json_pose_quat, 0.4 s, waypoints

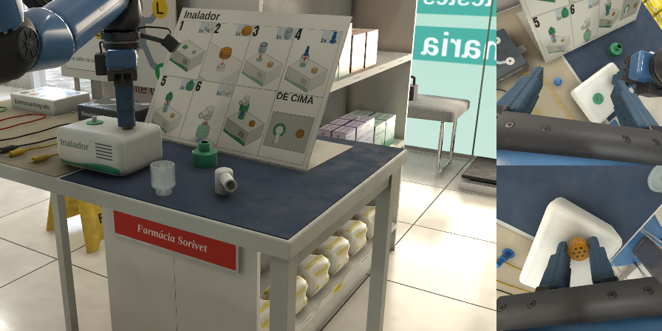R 486 -182 97, 0 0 -100, -87 -50 0, 28. L 573 -48 235, 31 -59 -75, -82 -57 11, 94. Camera -388 -746 349, 89 34 -32, 35 -94 0
{"right": {"position": [0.486, -0.182, 0.097], "rotation": [0.001, 0.866, -0.500, 0.001], "gripper": 0.028}, "left": {"position": [0.573, -0.048, 0.235], "rotation": [0.209, 0.837, -0.415, 0.287], "gripper": 0.094}}

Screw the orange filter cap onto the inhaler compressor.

{"right": {"position": [0.485, -0.182, 0.094], "rotation": [0.002, 0.546, -0.838, 0.001], "gripper": 0.018}, "left": {"position": [0.573, -0.049, 0.235]}}
